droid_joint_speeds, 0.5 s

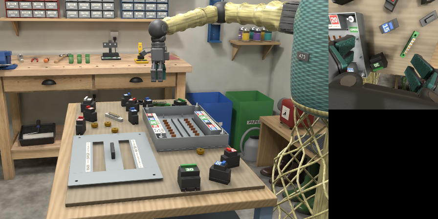R joints 97 85 75 117 -86 -77 55, 579 -482 157, 2 15 -99, -42 -90 -14, 112. Torso joints 763. Base. Camera 1054 1020 528, -30 -90 -31, -95 31 2

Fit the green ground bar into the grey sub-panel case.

[0.04, 0.10, -0.02, 0.01, -0.14, -0.15, 0.01, 0.00, -0.004, 0.000, 0.000, 0.000]
